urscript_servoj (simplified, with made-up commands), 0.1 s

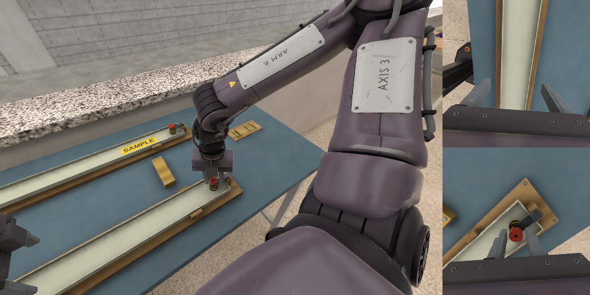R joints -31 136 24 130 -53 19 -157, 377 -251 56, 0 0 -100, -69 -72 0, 33. L joints 129 41 -120 117 -75 24 64, 430 175 113, 0 0 -100, 99 -12 0, 92. Torso joints 769. Base. Camera 117 -54 524, 53 -47 -70, -66 -75 0
right: servoj([-0.5353, 2.3764, 0.4222, 2.2746, -0.9238, 0.3361, -2.7457])
right: rq_move(179)
left: servoj([2.2514, 0.7195, -2.0966, 2.0341, -1.3040, 0.4194, 1.1128])
left: rq_move(42)
set_torso([0.769])
set_base([0.000, 0.000, 0.0000])

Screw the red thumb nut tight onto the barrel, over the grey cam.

right: servoj([-0.5325, 2.3876, 0.4143, 2.2727, -0.9115, 0.3399, -2.9517])
right: rq_move(255)
left: servoj([2.2502, 0.7192, -2.0973, 2.0336, -1.3030, 0.4181, 1.1125])
